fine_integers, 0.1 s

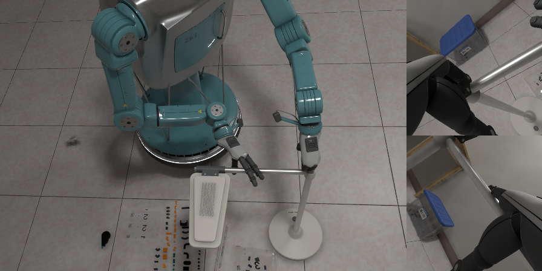R 491 -153 498, 51 -37 -78, 80 -14 59, 96, tips 15 -12 123, 32 148 90, 4 153 102. L 621 -16 558, -9 7 -99, -81 57 12, 38, tips 15 12 123, 20 -42 64, 6 -40 64. Camera 916 -558 1665, -45 31 -84, 68 72 -11
49086,-15316,49801,19668,15041,2492,9600,1526,-1236,12291,3182,14824,9040,420,15338,10165,62088,-1602,55757,14206,-27430,-1664,3801,1528,1222,12296,2032,-4153,6366,646,-4004,6391

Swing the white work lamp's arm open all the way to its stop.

51102,-17660,48057,19437,15908,1762,9600,1500,-1198,12309,3382,14424,9640,418,15412,10109,61440,-775,53167,14049,-26952,-2424,3767,1513,1197,12310,2029,-4156,6361,247,-3904,7091
